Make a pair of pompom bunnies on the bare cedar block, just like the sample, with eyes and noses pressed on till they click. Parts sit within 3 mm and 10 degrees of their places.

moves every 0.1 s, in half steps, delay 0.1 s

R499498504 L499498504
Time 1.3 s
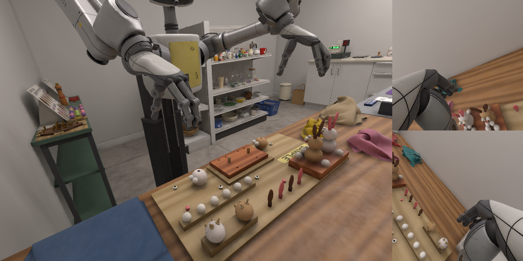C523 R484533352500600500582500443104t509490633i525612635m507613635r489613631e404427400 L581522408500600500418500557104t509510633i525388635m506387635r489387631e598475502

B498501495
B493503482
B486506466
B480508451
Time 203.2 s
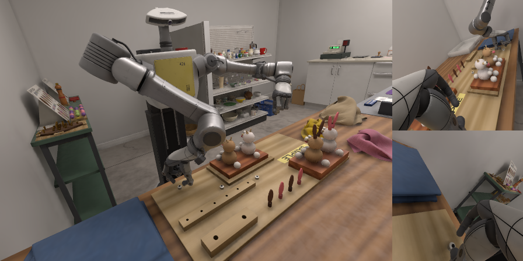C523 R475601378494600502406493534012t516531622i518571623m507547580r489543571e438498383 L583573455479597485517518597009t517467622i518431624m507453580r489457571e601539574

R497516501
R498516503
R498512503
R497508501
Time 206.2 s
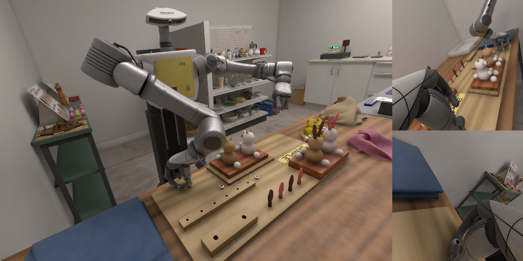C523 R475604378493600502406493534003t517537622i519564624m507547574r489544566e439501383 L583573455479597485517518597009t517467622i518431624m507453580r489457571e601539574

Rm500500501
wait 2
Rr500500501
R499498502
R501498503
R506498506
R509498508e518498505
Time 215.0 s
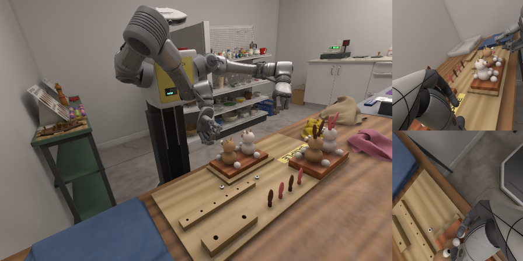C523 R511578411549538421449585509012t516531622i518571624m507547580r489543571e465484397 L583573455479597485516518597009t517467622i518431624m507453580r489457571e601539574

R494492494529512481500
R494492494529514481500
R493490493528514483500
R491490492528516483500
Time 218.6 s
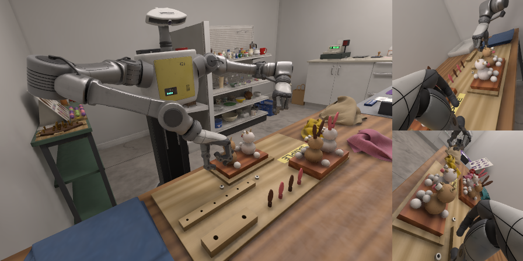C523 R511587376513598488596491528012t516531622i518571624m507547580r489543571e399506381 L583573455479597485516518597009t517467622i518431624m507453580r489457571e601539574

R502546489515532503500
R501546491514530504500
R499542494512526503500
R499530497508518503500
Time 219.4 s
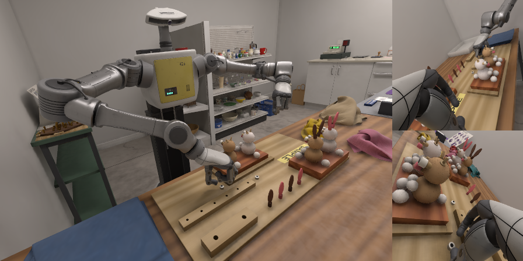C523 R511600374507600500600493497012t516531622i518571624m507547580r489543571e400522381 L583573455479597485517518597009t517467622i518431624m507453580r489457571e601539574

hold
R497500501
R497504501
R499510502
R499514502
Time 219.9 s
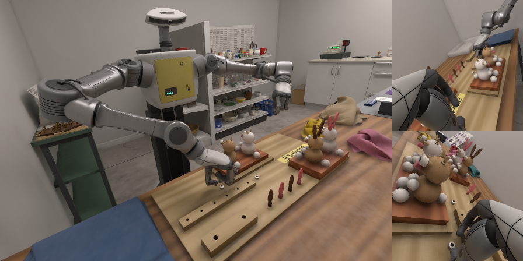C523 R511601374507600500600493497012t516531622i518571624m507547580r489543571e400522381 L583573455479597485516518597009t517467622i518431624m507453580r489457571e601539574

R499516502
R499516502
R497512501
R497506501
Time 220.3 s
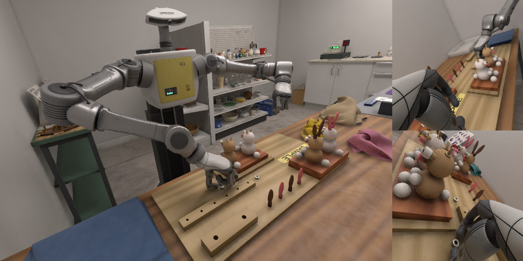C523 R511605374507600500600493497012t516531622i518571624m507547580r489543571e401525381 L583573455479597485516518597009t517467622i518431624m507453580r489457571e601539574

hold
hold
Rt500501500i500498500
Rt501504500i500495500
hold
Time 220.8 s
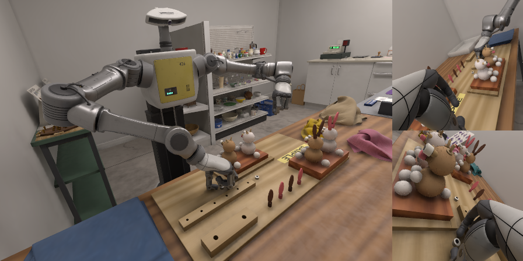C523 R511605374507600500600493497011t517531622i518570624m507547580r489543571e401525381 L583573455479597485517518597009t517467622i518431624m507453580r489457571e601539574

Ri500495500
Rt501504501i501495500
Ri501495500
Rt501504500i501495500
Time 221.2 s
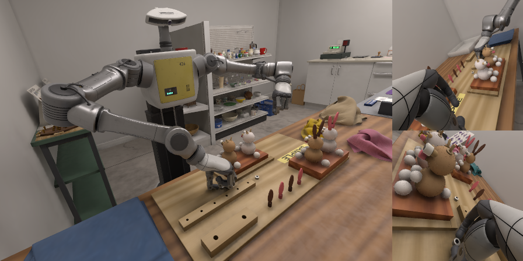C523 R511605374507600500600493497005t517535622i518565624m507547580r489543571e401525381 L583573455479597485516518597009t517467622i518431624m507453580r489457571e601539574

Rt500501499i500499499
Rt500504499i500496498m500500498r500500498
Rm500500496r500500497
Rr500500497
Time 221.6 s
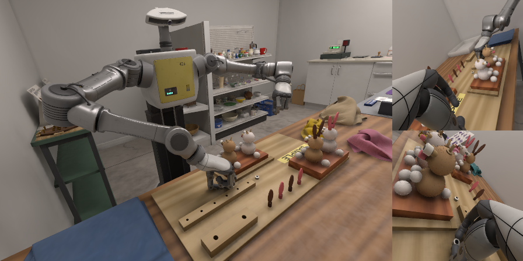C523 R511605374507600500600493497003t517536622i519563624m507547580r489543571e401525381 L583573455479597485516518597009t517467622i518431624m507453580r489457571e601539574

Rm500500497r500500497
Rm500500497r500500497
hold
Rm500500497r500501498
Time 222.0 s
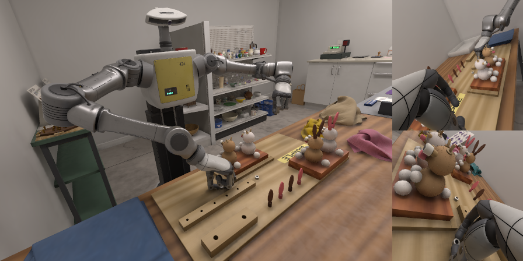C523 R511605374507600500600493497002t517537622i519563624m507547575r489544566e401525381 L583573455479597485517518597009t517467622i518431624m507453580r489457571e601539574

hold
R499500502t500503499r500501499
R499496502i501497499m499500500e506496499
R499488502t500502499m499500501r500500501e504488498
R499478502498502499500i500498499m500500502e498486499
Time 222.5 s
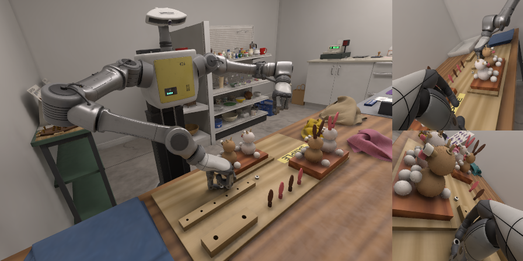C523 R511605374507600500600493497002t517537622i519563624m507547572r489545564e401525381 L583573455479597485517518597009t517467622i518431624m507453580r489457571e601538574

R499456502496504495500m500500502r500500502
R499434504493504493500t500502500m500500502
R502418508488506489500
R506404509483510486500
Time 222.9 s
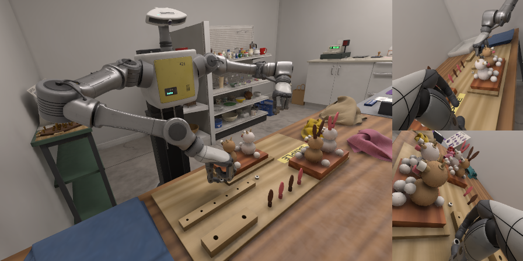C523 R512594374510599495599489495003t517536622i519563624m507547574r489545566e396521381 L583573455479597485517518597009t517467622i518431624m507453580r489457571e601539574

R512400511481512485500
R517402514480512484500
R524412518477512480500
R529424522475512476500
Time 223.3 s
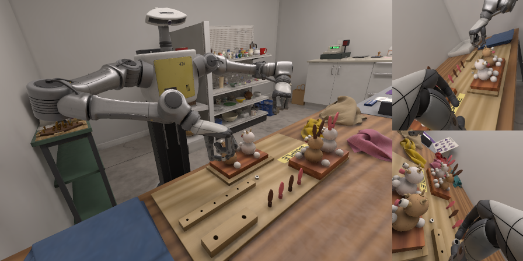C523 R515576375519597482597479490003t517536622i519563624m507547575r489545566e393521382 L583573455479597485516518597009t517467622i518431624m507453580r489457571e601539574

R533442529476514474500e522548500
R535456533476514474500e535562502
R535472541475514473500e544578506
R534486547475512473500e552590513
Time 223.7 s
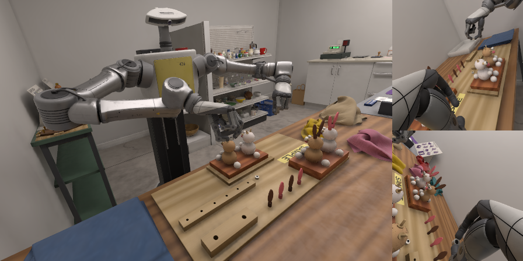C523 R523561381534586461589458485003t517536622i519563624m507547575r489545566e399535383 L583573455479597485517518597009t517467622i518431624m507453580r489457571e601539574

R530496556476512472500e552600520
R525500563478512471500
R521508569478512471500
R518514574476510472500
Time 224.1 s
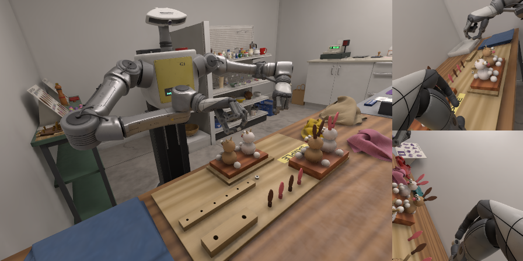C523 R529560390544572446579441486003t517536622i519563624m507547575r489545566e406550386 L583573455479597485517518597009t517467622i518431624m507453580r489457571e601539574

R514520579477510470500
R509526580477510470500e540594558
R504536580480508469500e532584560
R503542574480506469500e523574559
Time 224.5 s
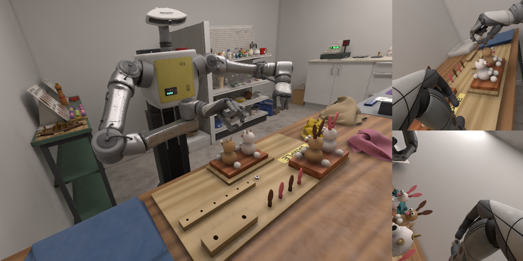C523 R533563408554548431561421493003t517536622i519563624m507547575r489545566e417576400 L583573455479597485517518597009t517467622i518431624m507453580r489457571e601539574

R500548565480506469500e517564557
R499552555480506469500e514552551
R500552543480504472500e517538540
R503546528482502476500
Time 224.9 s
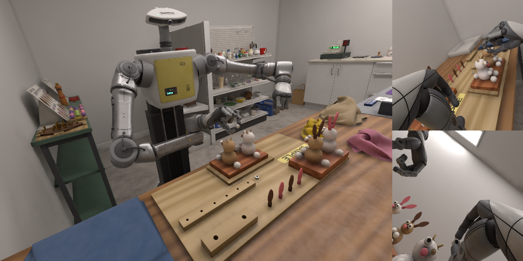C523 R533572420559525423542409503003t517536622i519563624m507547575r489545566e420587411 L583573455479597485517518597009t517467622i518431624m507453580r489457571e601539574

R507534512488500482500
R508522498493500488500
R508512491
R506504492
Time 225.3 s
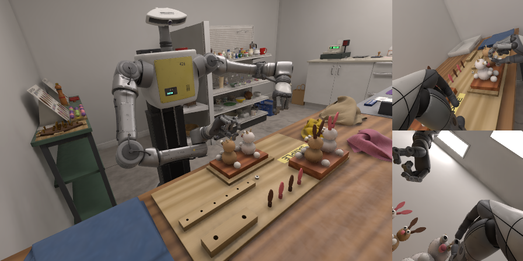C523 R535578422560511421530405510003t517536622i519563624m507547575r489545566e423589413 L583573455479597485516518597009t517467622i518431624m507453580r489457571e601539574

hold
hold
hold
R498498499
R498498499502500501500
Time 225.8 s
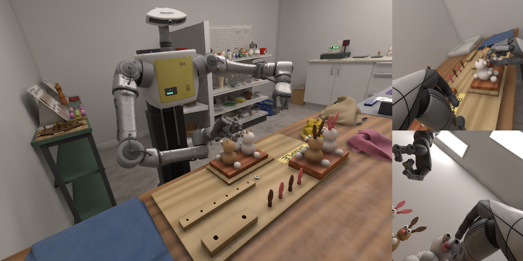C523 R536578421560511421531405510003t517536622i519563624m507547575r489545566e423589413 L583573455479597485517518597009t517467622i518431624m507453580r489457571e601539574

R498498499
R498498499503498502500
R501498498503498502500
R501498498503498502500
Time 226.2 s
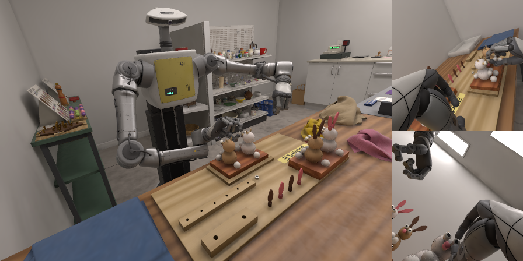C523 R536578420561513422532406509003t517536622i519563624m507547575r489545566e423589413 L583573455479597485516518597009t517467622i518431624m507453580r489457571e601539574

R501498496
R502498494502500501500
hold
R499498497
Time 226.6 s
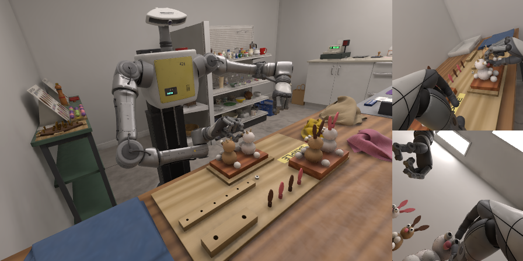C523 R537578419561516422533406507003t517536622i519563624m507547575r489545566e423588412 L583573455479597485516518597009t517467622i518431624m507453580r489457571e601539574

hold
hold
hold
Rt500501500i500499500 L497502498498506499500t500502500i500498500
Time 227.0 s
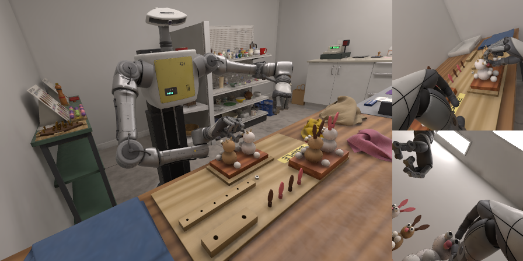C523 R537578419561516422533406507003t517536622i519563624m507547575r489545566e423588412 L583573455479597485516518597009t517467622i518431624m507453580r489457571e601539574

Rt500501500i500499500 L493506493499512497500
Rt500499500i500501500 L488512485499520494500
L486518478497526493500i500500499
R497500501t500498500i500501500 L480522469497530493500
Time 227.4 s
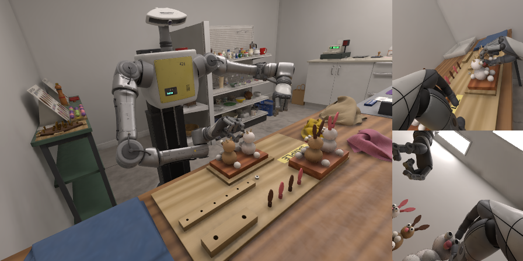C523 R537578419561516422533406507004t517536622i519564624m507547575r489545566e423588412 L582576453480597487528519594012t516469622i518429624m507453580r489457571e602542568

Ri500502500 L475520459497534491500
Rt499497500i499503500 L470514448497534491500
Rt500498500i500504500m500500502r500499502 L462508441497534493500
Ri500502500r500499503 L458504433497534493500
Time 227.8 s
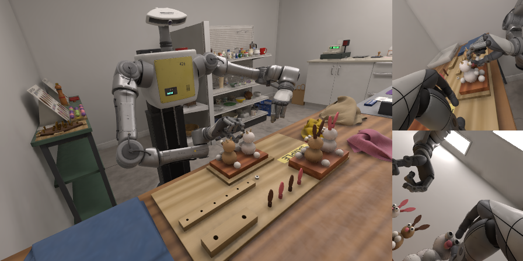C523 R537579419561516422533406507008t517533622i518567624m507547575r489545566e423588412 L577580443482598489551519584012t516469622i518430623m507453580r489457571e603548552

Rm500500502r500499504 L457500428497534493500
R494496506m500500502 L455498424497534493500
R491496511m500500502 L451496422497534493500
R485494519m500500502 L450496421498534492500
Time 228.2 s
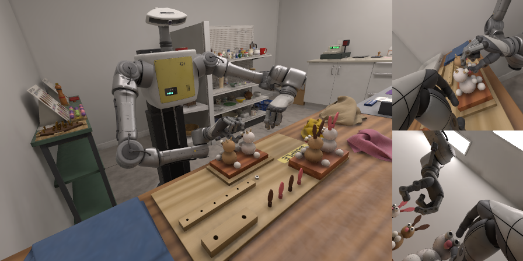C523 R537578420561516422533406507009t517533622i518569624m507547578r489543571e423589413 L568581427484598492572517567012t516469622i518430623m507453580r489457571e602551528

R480492523m500500502 L450496421498534492500
R478482522503498502500 L452498420497534493500
R479470513504498508500e489492491 L452500420497534493500
R486456493508498517500e490480476 L453504423499534494500
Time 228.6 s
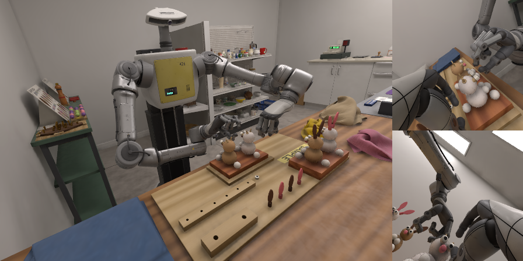C523 R534577424561517423534406506009t517532622i518569624m507547580r489543571e421590414 L559581412487599495586514549012t516469622i518430623m507453580r489457571e597550509

R489444473512498525500e488470468 L455508427499534494500
R488440456515496527500e483458457 L459514432499534494500
R486444442516494530500e476444446 L462522438499534494500
R484454427515494532500e466428436 L466532446499534494500
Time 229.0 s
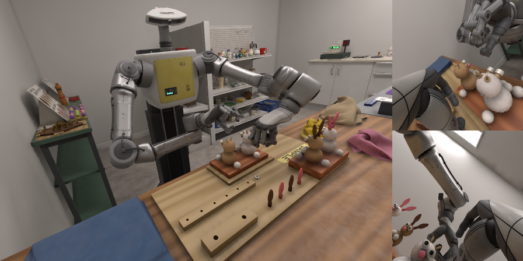C523 R531566417558537427551414498009t517532622i518569624m507547580r489543571e416580404 L549584394489599498597511522012t516469622i518430623m507453580r489457571e582545481

R479464416516494530500e455414434 L472542455499534494500
R474470410518492531500e440400436 L479552467499534494500
R466476410518490531500e430392443 L482556476499530494500
R460482413519490529500e420386454 L488546485499522494500
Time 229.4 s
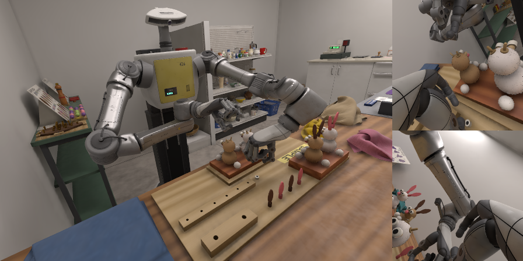C523 R527560401552555435568427492009t517532622i518569624m507547580r489543571e409566394 L544593385491600500600509499012t516469622i518430623m507453580r489457571e569542468

R451486419519490529500e417382466 L494532494501514496500
R441486429519490529500e414380478 L499514502499508497500
R435490442520488528500e416380492 L499504504
R426494455520488528500e417382505
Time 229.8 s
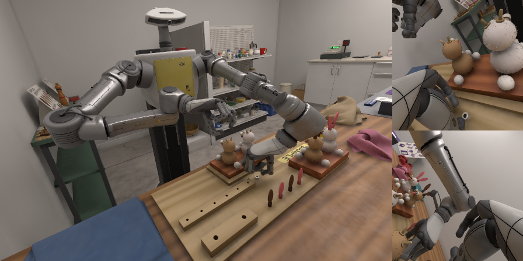C523 R515559382540576449585448490009t517532622i518569624m507547580r489543571e386535386 L543601383493600502599507487012t516469622i518430623m507453580r489457571e558540460

R419496467522488529500e421378514
R412498480523488527500 Le492498497
R411496489523486527500
R412496499524486526500
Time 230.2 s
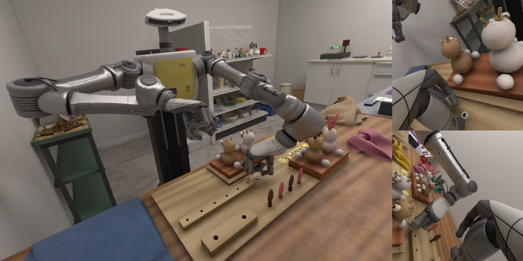C523 R499559376529588463593465491009t517532622i518569624m507547580r489543571e373516389 L543601383493600501599507487012t516469622i518430623m507453580r489457571e558540460

R416500504524486526500
R426500503524486526500
R437500504524484526500
R452496507524484526500
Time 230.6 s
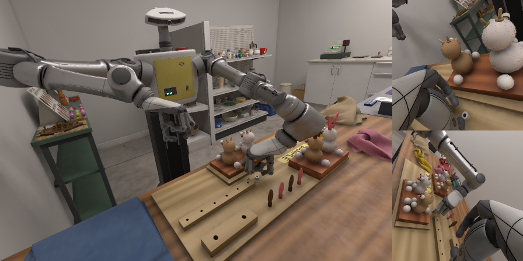C523 R478559377514597483599485498009t517532622i518569624m507547580r489543571e361493399 L543601383493600501599507487012t516469622i518430623m507453580r489457571e558540460

R466494508523486523500
R478492507519488518500
R489494505513492513500
R497496505
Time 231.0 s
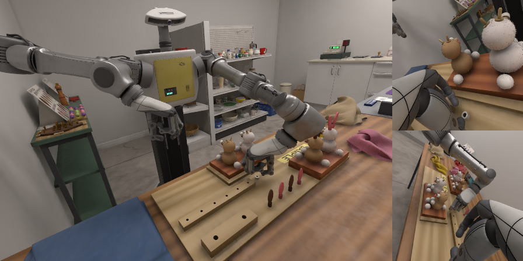C523 R471558378504600497600496505009t517532622i518569624m507547580r489543571e362489400 L543601383493600501599507487012t516469622i518430623m507453580r489457571e558540459

hold
hold
hold
hold
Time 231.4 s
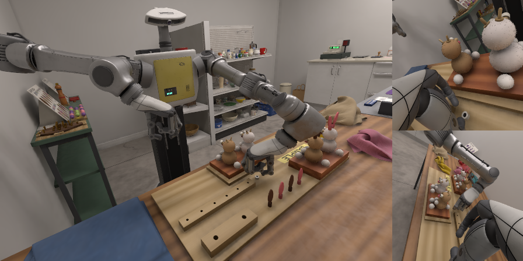C523 R471558378500600500600500507009t517532622i518569624m507547580r489543571e363488399 L543601383493600501599507487012t516469622i518430623m507453580r489457571e558540460

R501498503500498500500
L500496507
L501496510
hold
hold
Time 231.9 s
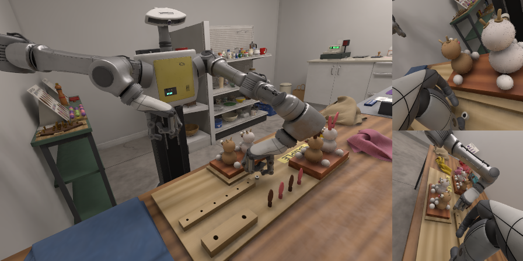C523 R471558378500600500600500508009t517532622i518569624m507547580r489543571e363488399 L543601383493600501599507487012t516469622i518430623m507453580r489457571e559540460

hold
L497500505
L499504504
R501498503 L501508506
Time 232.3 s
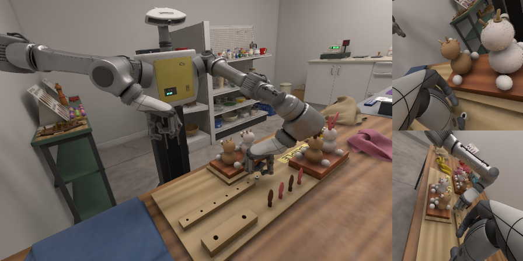C523 R471558378500600500600500508009t517532622i518569624m507547580r489543571e363488399 L543601383493600501599507487012t516469622i518430623m507453580r489457571e559541460

L501512506
L498516506
L498514506
L499510504
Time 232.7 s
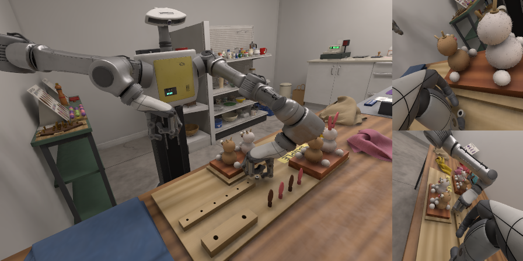C523 R471558378500600500600500508009t517532622i518569624m507547580r489543571e363488399 L543604383493600501599507487012t516469622i518430623m507453580r489457571e558541460

L499506504
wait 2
Lt500499500i500501500
Lt501496500i500504500
hold
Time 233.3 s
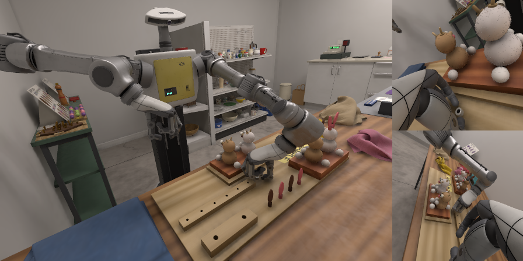C523 R471558378500600500600500508009t517532622i518569624m507547580r489543571e363488399 L543606383493600501599507487011t516469622i518430623m507453580r489457571e556542459

Lt500496500i500504500
Lt501496500i501505500
Lt501496500
Lt501496500i501505500
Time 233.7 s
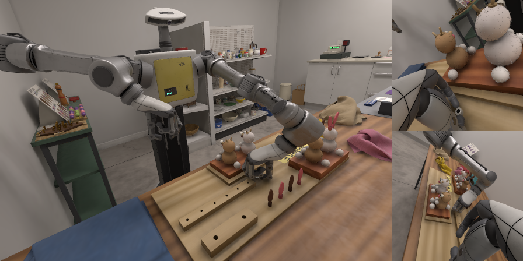C523 R471558378500600500600500508009t517532622i518569624m507547580r489543571e363488399 L543606383493600501599507487005t517465622i519434624m507453580r489457571e556542459

Lt499500500i500501500
Lt500498499i500503498m500500498r500500499
Lt500497499i500503498m500500496r500500497
Lt500496499i500504498
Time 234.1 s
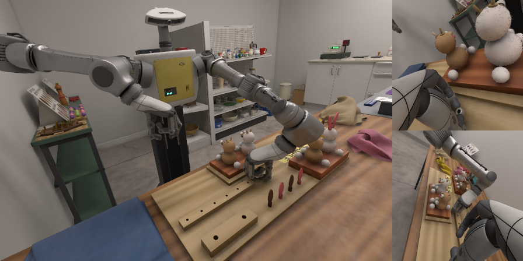C523 R471558378500600500600500508009t517532622i518569624m507547580r489543571e363488399 L543606383493600501599507487003t517464622i519436624m507453580r489457571e556542459

Lm500500497r500500497
L498498506t500497500i500502500m500500497r500500497
Lr500499497
Lm500499498
